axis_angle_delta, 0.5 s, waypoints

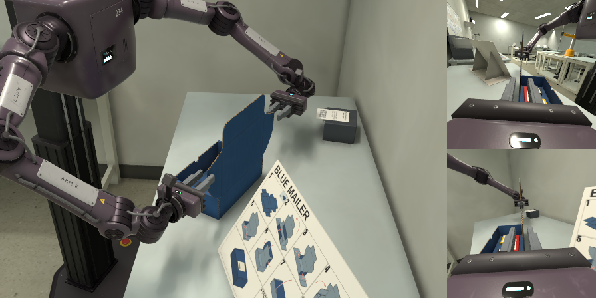R 460 -142 991, 18 98 0, 98 -18 0, 25. L 528 231 992, -17 -98 0, -98 17 0, 26. Base. Camera 869 -1000 1702, -32 77 -55, 92 38 0

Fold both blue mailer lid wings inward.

right position: 0.9 5.4 0.0; rotation: 0.01 0.01 -1.00 9.5; gripper: 1.2
left position: -1.1 -5.4 -0.2; rotation: -0.03 0.03 1.00 9.5; gripper: 1.2
base: 0.0 0.0 0.0
